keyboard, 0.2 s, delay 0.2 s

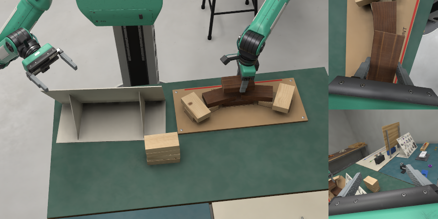R -399 1146 1042, 72 15 -68, -69 3 -72, 110. L 220 1406 1216, -11 99 -1, -9 0 100, 59. Base. Camera 1516, -4 79 61, 100 5 0

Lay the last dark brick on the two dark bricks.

L> f8 x11
